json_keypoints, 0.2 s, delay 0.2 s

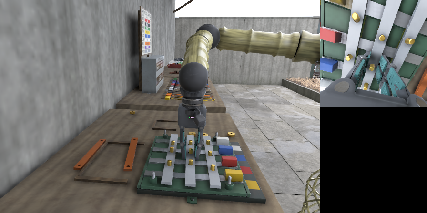R 725 8 48, 0 0 -100, 97 -25 0, 27. Base. Camera 907 664 373, -13 -96 -26, -99 13 1
{"arm": {"points": [724.9, 8.6, 167.7, 702.0, 14.0, 47.7, 747.1, 2.4, 47.6]}, "base": [0.0, 0.0, 0.000]}

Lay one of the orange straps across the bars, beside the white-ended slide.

{"arm": {"points": [724.5, 9.0, 170.3, 694.6, 15.9, 50.4, 753.5, 0.8, 50.3]}, "base": [0.1, 0.0, 0.000]}
